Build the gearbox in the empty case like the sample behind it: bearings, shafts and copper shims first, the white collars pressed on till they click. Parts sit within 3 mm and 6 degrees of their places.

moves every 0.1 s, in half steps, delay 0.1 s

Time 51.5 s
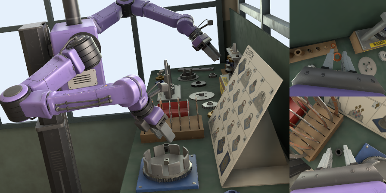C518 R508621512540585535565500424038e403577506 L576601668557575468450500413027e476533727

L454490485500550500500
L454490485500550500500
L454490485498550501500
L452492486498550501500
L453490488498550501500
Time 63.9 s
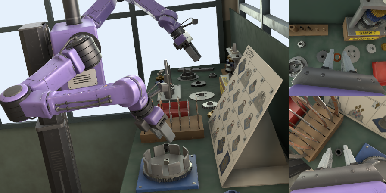C518 R508621512540585535565500424038e403577506 L550595654552584486473500404026e471512715

L369454471500474500500
L369456471501474502500e430442483
L384466473501478502500e439452480
L408482478499484503500e457464482
L441496486499490503500e476480486
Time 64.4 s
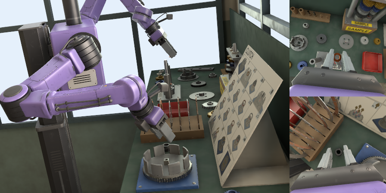C518 R508621512540585535565500424038e403577506 L525586648554584494489500401026e457500713

L471504494e490490492
L489504497e498498497
L497502499e502500499
hold
hold
L500506500
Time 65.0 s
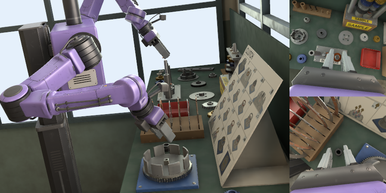C518 R508621512540585535565500424038e403577506 L519586646553585496492500400026e454497712

L499512498
L499518498
L497522499
L497526499
L498534501
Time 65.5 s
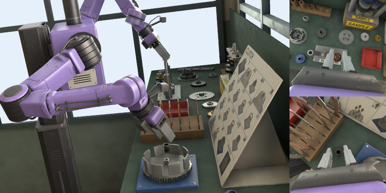C518 R508621512540585535565500424038e403577506 L519589646553585496492500400026e455497711

L500554500
L501578502
L500596500
L500604500
L499606498
